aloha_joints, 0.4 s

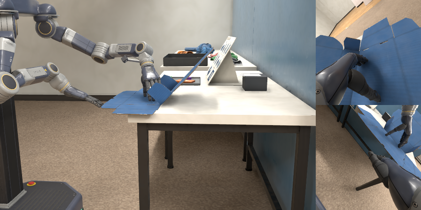R joints 62 43 -133 123 -7 -69 64, 328 -47 723, 8 3 -100, 92 38 9, 28, tips 55 104 74, 26 140 101, 4 153 102, -18 145 98, -40 123 85. L joints 11 65 -61 47 79 -63 -45, 625 3 795, 2 -2 -100, -37 93 -3, 96, tips 15 13 123, 21 -106 124, 5 -106 125, -12 -107 122, -28 -103 103. Torso joints 489. Base. Camera 853 -1531 1090, -12 97 -21, 99 12 -1
[0.193, 1.137, -1.066, 0.828, 1.372, -1.097, -0.791, 1.00, 0.015, 0.013, 0.123, 0.021, -0.106, 0.124, 0.005, -0.106, 0.125, -0.012, -0.107, 0.122, -0.028, -0.103, 0.103, 1.086, 0.755, -2.313, 2.142, -0.116, -1.202, 1.118, 0.29, 0.055, 0.104, 0.074, 0.026, 0.140, 0.101, 0.004, 0.153, 0.102, -0.018, 0.145, 0.098, -0.040, 0.123, 0.085, 0.489, 0.000, 0.000, 0.000]

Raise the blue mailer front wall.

[0.177, 1.136, -1.074, 0.798, 1.367, -1.102, -0.794, 1.00, 0.014, 0.011, 0.123, 0.021, -0.106, 0.124, 0.003, -0.106, 0.127, -0.012, -0.107, 0.122, -0.028, -0.104, 0.103, 1.086, 0.761, -2.301, 2.139, -0.103, -1.195, 1.112, 0.29, 0.055, 0.104, 0.074, 0.027, 0.143, 0.097, 0.004, 0.153, 0.102, -0.018, 0.145, 0.098, -0.040, 0.123, 0.085, 0.489, 0.000, 0.000, 0.000]
